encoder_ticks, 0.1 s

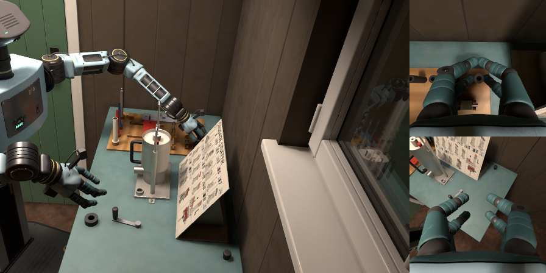R joints 84 74 -57 98 -70 75 -114, 534 -290 1147, 46 54 -71, 76 -64 0, 28, tips 19 -22 131, 19 22 131, -19 22 131, -19 -23 131. L joints 92 57 -120 71 -122 30 -29, 666 468 866, 67 21 -71, 30 -95 0, 0, tips 19 7 130, 19 -7 130, -19 -13 131, -19 17 131. Torso joints 676. Base. Camera 918 -950 1870, -14 81 -57, 96 26 13
2998,2887,1397,3160,1254,2906,751,28,19,-22,131,19,22,131,-19,22,131,-19,-23,131,3095,2692,679,2860,656,2388,1722,0,19,7,130,19,-7,130,-19,-13,131,-19,17,131,676,0,0,2048

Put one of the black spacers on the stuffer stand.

2998,2888,1397,3161,1255,2906,751,29,19,-22,131,19,22,131,-19,23,131,-19,-23,131,3121,2709,683,2898,652,2418,1722,0,19,5,129,19,-3,129,-19,-8,129,-19,12,129,676,0,0,2048
